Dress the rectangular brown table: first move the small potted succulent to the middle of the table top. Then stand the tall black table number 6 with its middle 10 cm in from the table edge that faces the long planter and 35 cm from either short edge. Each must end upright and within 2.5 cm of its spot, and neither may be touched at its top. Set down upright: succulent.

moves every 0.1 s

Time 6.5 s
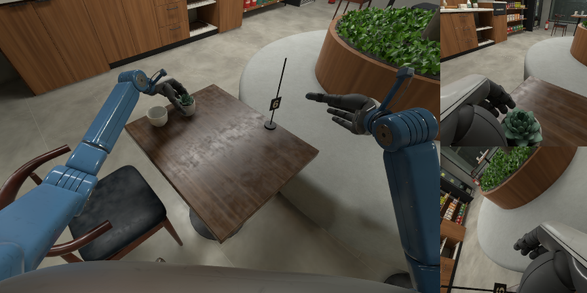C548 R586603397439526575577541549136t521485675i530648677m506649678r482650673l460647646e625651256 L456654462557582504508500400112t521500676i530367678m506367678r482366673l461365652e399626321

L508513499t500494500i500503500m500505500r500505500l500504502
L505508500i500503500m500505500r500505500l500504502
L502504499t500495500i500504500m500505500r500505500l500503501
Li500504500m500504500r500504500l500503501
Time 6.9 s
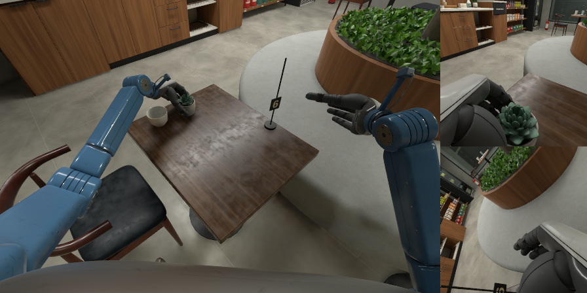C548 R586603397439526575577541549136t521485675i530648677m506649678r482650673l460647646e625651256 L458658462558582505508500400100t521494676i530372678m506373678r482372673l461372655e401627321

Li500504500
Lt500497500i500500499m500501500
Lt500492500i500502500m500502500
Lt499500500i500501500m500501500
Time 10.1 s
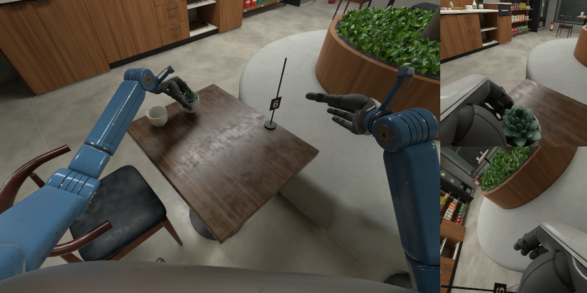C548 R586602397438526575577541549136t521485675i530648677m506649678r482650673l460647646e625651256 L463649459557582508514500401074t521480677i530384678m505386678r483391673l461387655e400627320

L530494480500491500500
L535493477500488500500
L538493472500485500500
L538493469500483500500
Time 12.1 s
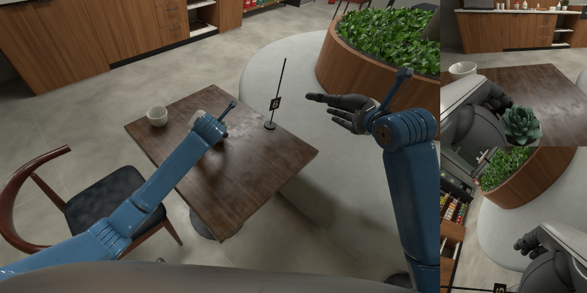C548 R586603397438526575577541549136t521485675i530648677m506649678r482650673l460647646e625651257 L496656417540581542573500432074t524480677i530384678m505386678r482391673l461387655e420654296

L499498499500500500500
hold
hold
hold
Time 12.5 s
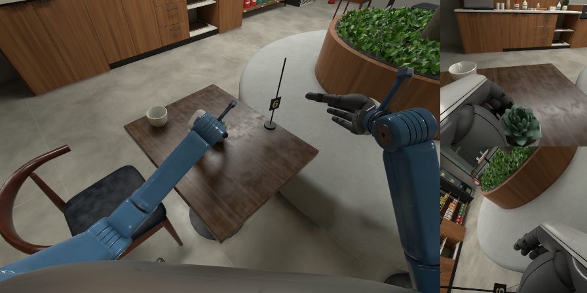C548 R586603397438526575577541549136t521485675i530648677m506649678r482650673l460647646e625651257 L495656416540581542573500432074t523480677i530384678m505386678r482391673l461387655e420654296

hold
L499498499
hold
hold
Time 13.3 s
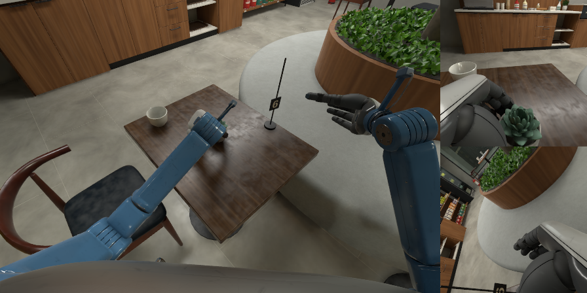C548 R586603397438526575577541549136t521485675i530648677m506649678r482650673l460647646e625651257 L496656416540581542573500432075t522481677i530383678m505385678r482391673l461387655e420654296

Lm500499500r500499500l500499500
Lt500501500i500499500r500498500l500498500
Lm500499500l500498500
Lt500503500i500497500m500497500r500496500l500496500
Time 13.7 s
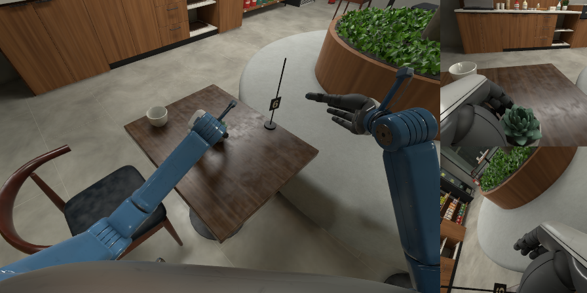C548 R586603397438526575577541549136t521485675i530648677m506649678r482650673l460647646e625651257 L496656416540581542573500432079t522483677i530381678m505384678r482389673l461385656e420654296

Lt499508500i500493500m500494500r500491500l500491500
Lt499510500i500491500m500491500r500486500l500489499
Lt499509500i500492500m500492500r500487500l500491499
Li500497500l500495499
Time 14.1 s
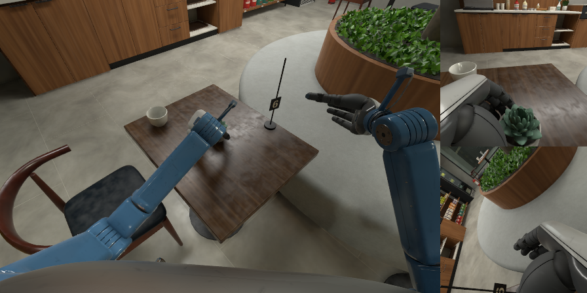C548 R586603397438526575577541549136t521485675i530648677m506649678r482650673l460647646e625651257 L496656416540581542573500432099t521493677i530371678m505374678r482373673l461372655e420654296

Li500501500l500497499
Lt500503500i500500499m500497500r500497500l500497499
L497497497t500505500i500496500m500494500r500494500l500493497
L495493495t500505500i500495500l499493497
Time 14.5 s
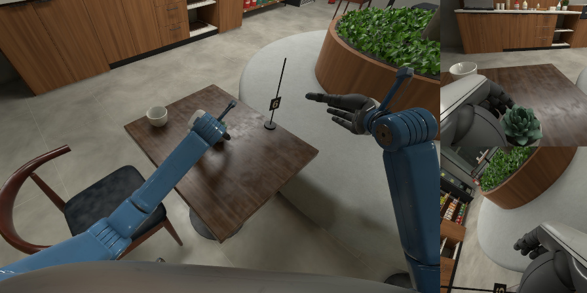C548 R586603397438526575577541549136t521485675i530648677m506649678r482650673l460647646e625651257 L495656416539581542573500432108t521498677i530369678m505369678r482368673l462369654e420654296

L492483492
L490473489i500499500l499495498
L487464486e494493509
L486459485e493491512
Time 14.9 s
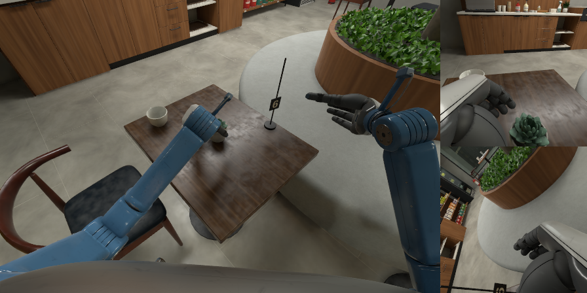C548 R586603397438525575577541549136t521485675i530648677m506649678r482650673l460647646e625651257 L491644411539581543573500432112t521500677i530367678m505367678r482366673l461368653e418654297

L485458486e494491513
L487463487e497492512
L489470489e498492511
L492476492i500501500m501502500r500502500l500503501
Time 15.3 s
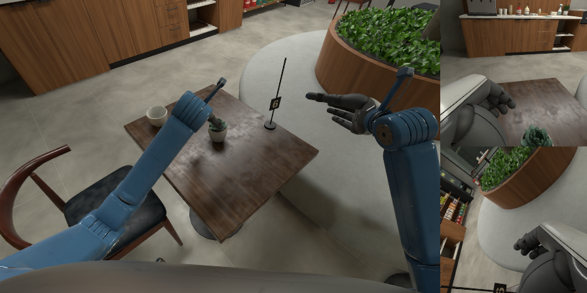C548 R586602397438525575577541549136t521485675i530648677m506649678r482650673l460647646e625651257 L486630406540581543573500432111t521500677i530367678m505367678r482366673l461368653e415651301

L500484497499501500500t500496500i500505500m501505500r500505500l500506502
L509489502499502500500t500492500i500508500m500509500r500508500l499508502
L518488507500503500500t500490500i500510500m500510500r500510500l499507500
L524485509501505499500t500490500i500510500m500510500r500510500l499505499
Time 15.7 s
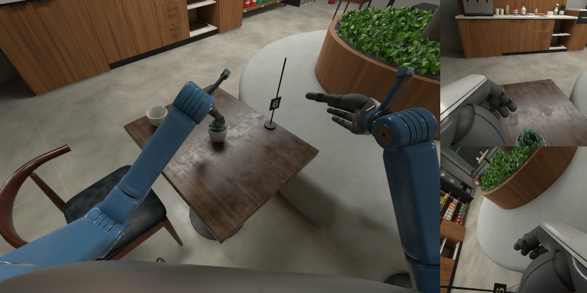C548 R586603397439526575577541549136t521485675i530648677m506649678r482650673l460647646e625651257 L491625408541581541571500430092t521491677i530377678m506378678r482377673l461381657e418648305

L532484512501508499500t500490500i500510500m500510500r500511500l499504498e514488519
L538485514502510498500t500490500i500510500m500511500r500511500l500505499e504479526
L543488516502511497500t500490500i500510500m500511500r500511500l500508500e504479525
L544493517502512497500t500490500i500511500m500511500r500510500l500510500e502480523
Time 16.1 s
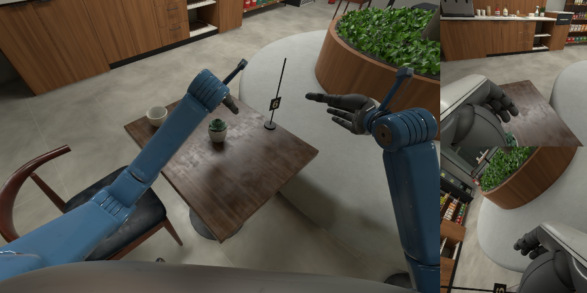C548 R586603397439526575577541549136t521485675i530648677m506649678r482650673l460647646e625651257 L508620414548580536560499420065t521478677i530391678m506392678r482391673l461390655e422641314

L544500517502512497500t500490500i500511500m500510500r500510500l500510500e502482520
L540505516503510497500t500490500i500511500m500506500r500510500l500504500e503486515
L535508513502508497500t500490500i500505500m500505500r500505500l500504500e500486513
L529509510502507497500t500496500i500504500m500504500r500504500l500504500e500488511
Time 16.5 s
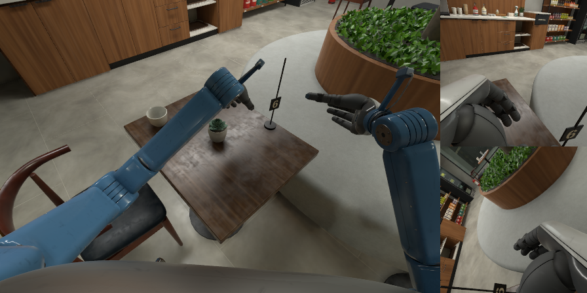C548 R586603397439526575577541549136t521485675i530648677m506649678r482650673l460647646e624652257 L525623421555578531549500413043t521466677i530402678m506401678r482402673l461398655e424634322

L521508508t500496500e502494507
L515507505501503498500t500496499i500504500r500501500
L508503502t500498500i500501500
Li500499500
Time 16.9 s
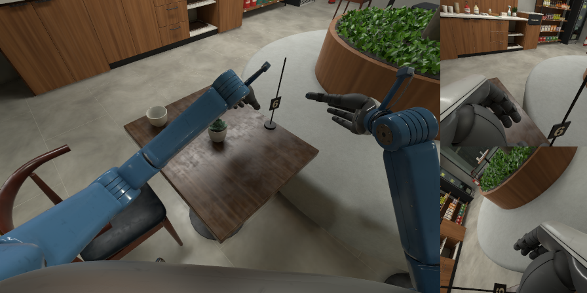C548 R586602397439526575577541549136t521485675i530648677m506649678r482650673l460647646e624651257 L531625423557577529545500411037t522463677i530405678m506403678r482403673l461400655e425632324

L499499499
hold
hold
hold
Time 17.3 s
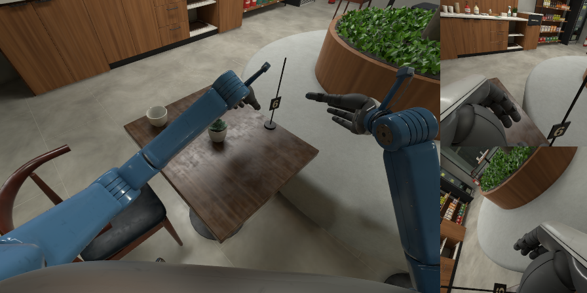C548 R586602397439526575577541549136t521485675i530648677m506649678r482650673l460647646e625651257 L531625423557577529545500411038t521463677i530404678m506403678r482403673l461400655e425632324

L505503502
L512508505
L522512509
L529514513
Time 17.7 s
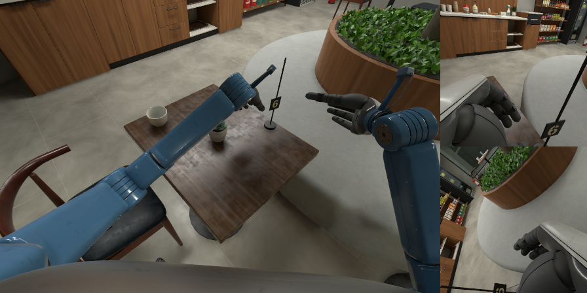C548 R586602397439526575577541549136t521485675i530648677m506649678r482650673l460647646e625651257 L538629426557577529545500411038t521463677i530404678m506403678r482403673l461400655e430633324

L534515515
L534514515501500500500e530492507
L530510513
L524506511t500497500i500503500m500502500r500502500l500502500
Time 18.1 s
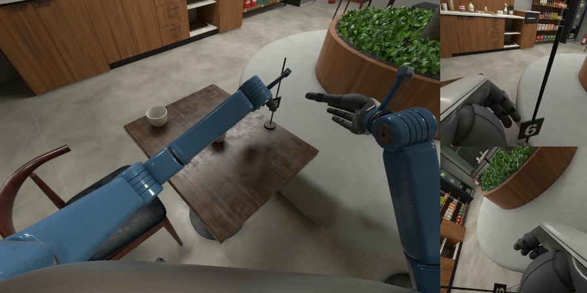C548 R586603397439526575577541549136t521485675i530648677m506649678r482650673l460647646e624651257 L551635433557577528544500410038t521463677i530404678m506403678r482403673l461400655e441630327

L518504508t500494500i500506500m500505500r500505500l500505500
L512502505t500494500i500506500r500505500l500505500
L505500502t500495500i500505500m500505500r500505500l500505500
Lt500498499i500502499m500501500r500504500l500504500
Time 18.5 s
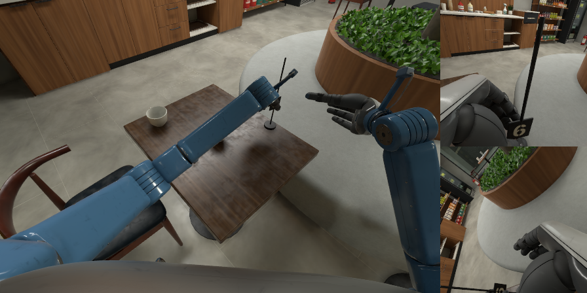C548 R586603397439526575577541549136t521485675i530648677m506649678r482650673l460647646e624651257 L556636435557577529545500411025t522456677i530411678m506409678r482409673l461407655e447628327

Lt500493498i500505499m500502500
Lt500499500i500501500m500502500
Lt500497500i500502500m500501500r500504500l500503500
Lt500501501m500502500r500503500l500503500
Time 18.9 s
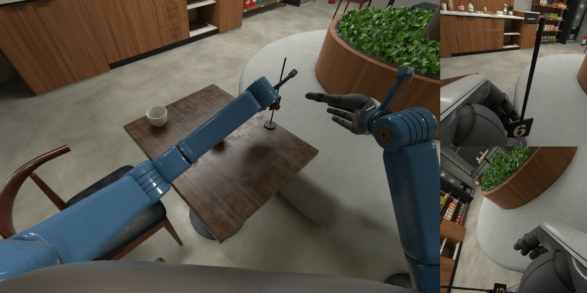C548 R586602397439526575577541549136t521485675i530648677m506649678r482650673l460647646e624651257 L556636435557577529545500411019t522453676i530413678m506411678r482413673l461410655e447629327

L499499499t500497500i500504500m500505500r500505500l500505500
Lt500497500r500505500l500505500
Lt500496500i500504500m500505500r500505500l500506500
Lt499496500i500504500m500505500r500505500l500506500
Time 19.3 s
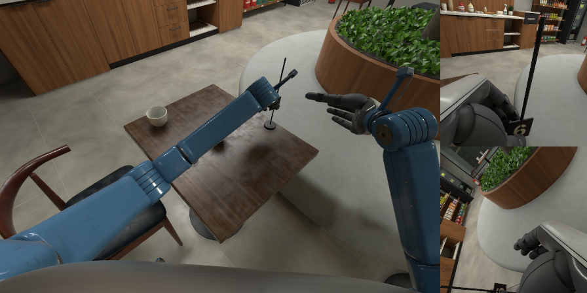C548 R586603397438526575577541549136t521485675i530648677m506649678r482650673l460647646e624651257 L556636435557577529545500411010t522449676i530418678m506417678r482419673l460417655e447629327

Lt499496500i500504500m500505500r500505500l500506500
Lt500496500i500504500m500505500r500505500l501505500
Lt500496500i499500500m500505500r500504500
Lt500496500i500499500m500505500
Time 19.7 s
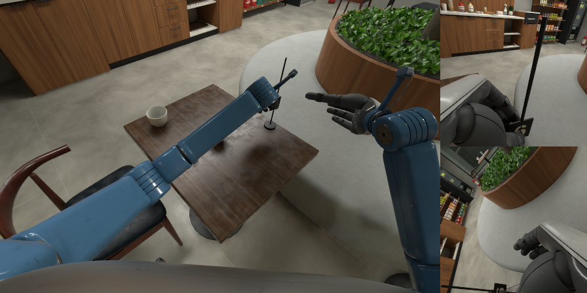C548 R586602397438526575577541549136t521485675i530648677m506649678r482650673l460647646e624651257 L556636435557577529545500411002t521445677i530420678m506423678r482425673l461423655e447629327

Lt500496499i500503499m500501499r500502500l500502500
Lt501487495i500508498m500502498
Lt502479492i499512496m500505497
Lt503477491i499513495m500506497
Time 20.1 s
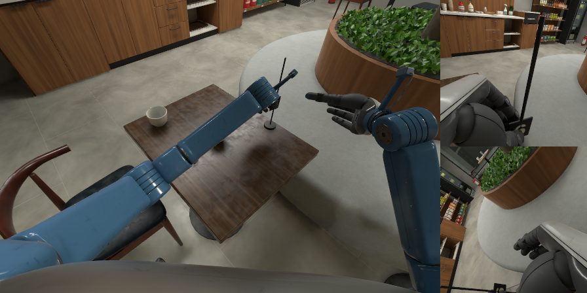C548 R586603397438526575577541549136t521485675i530648677m506649678r482650673l460647646e624651257 L556636435557577529545500411000t521443676i530422678m506423678r482427673l461425655e447629327

L499497499i499513495m500508496r500501500
L499495499
L499492499
L499486499i499513495m501507497
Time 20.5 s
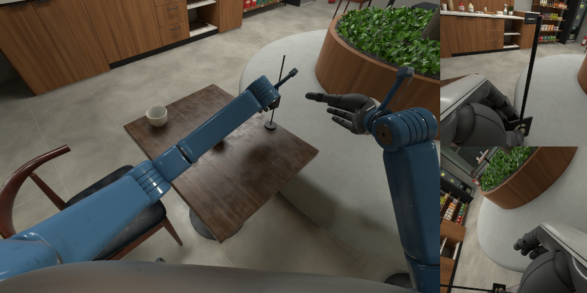C548 R586603397438526575577541549136t521485675i530648677m506649678r482650673l460647646e624651257 L556635435557577529545500411000t521442676i530422678m505423677r482427673l461425655e447628327

L499482499
L499482499
L499486499e501492506
L499491499
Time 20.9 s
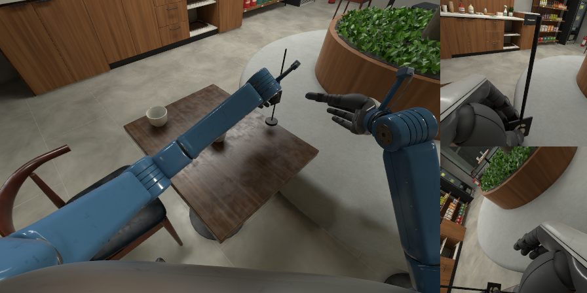C548 R586602397438525575577541549136t521485675i530648677m506649678r482650673l460647646e624651257 L556629435557577529545500411000t521442676i530422678m506423678r482427673l461425655e447626329

hold
hold
L495497494
L491497489
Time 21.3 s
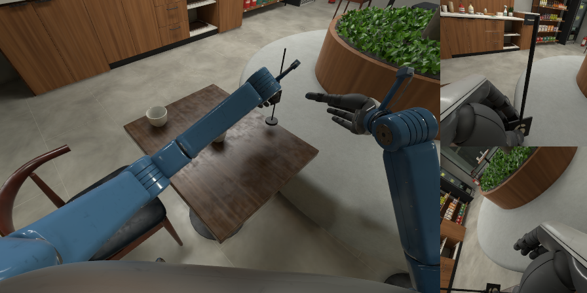C548 R586603397438526575577542549136t521485675i530648677m506649678r482650673l460647646e624651256 L555628433557577529545501411000t521442676i530422678m506423678r482427673l461425655e447626329

L486497483
L483497478
L478496471
L473496466e473513489
